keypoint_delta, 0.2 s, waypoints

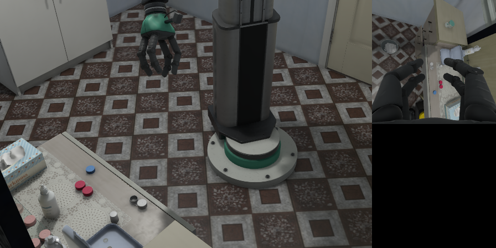R -99 677 1032, 7 73 -68, -64 -49 -59, 41, tips 18 -29 147, 18 28 147, -18 28 147, -18 -28 147. Camera 1742, -3 64 76, 100 5 0

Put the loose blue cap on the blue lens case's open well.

R449493501500485477474488495t500500500i500501500m500501500r500499500
